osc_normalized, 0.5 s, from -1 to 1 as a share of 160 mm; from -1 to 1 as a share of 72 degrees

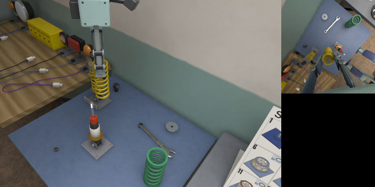R 528 4 265, 0 0 -100, -70 -71 0, 41. Base. Camera 214 -333 569, 63 40 -66, 58 -81 6

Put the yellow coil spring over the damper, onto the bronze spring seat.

[-0.368, -0.173, 0.347, 0.000, 0.000, 0.000, 0.49, 0.000, 0.000, 0.000]
